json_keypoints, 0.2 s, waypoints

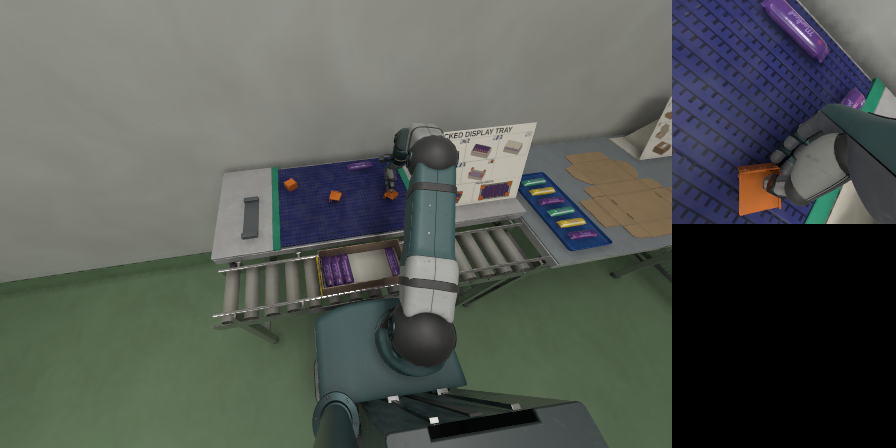R 652 -151 889, -52 -2 -85, 85 -2 -52, 11, tips 15 30 124, 21 60 126, 4 54 125. Base. Head -7 56. Camera 11 164 1610, 56 -7 -83, -12 -99 0
{"arm": {"points": [714.6, -149.2, 991.9, 638.8, -151.1, 897.6, 665.5, -151.7, 881.3], "thumb": [15.4, 30.5, 124.2], "index": [21.2, 60.0, 125.5], "middle": [3.9, 53.6, 125.1]}, "base": [0.0, 0.0, 0.000], "head": [-0.121, 0.976]}

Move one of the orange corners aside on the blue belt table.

{"arm": {"points": [714.4, -148.8, 991.8, 640.0, -150.9, 896.6, 663.8, -151.4, 882.1], "thumb": [15.4, 34.5, 123.2], "index": [21.2, 58.0, 124.5], "middle": [3.9, 52.6, 125.0]}}
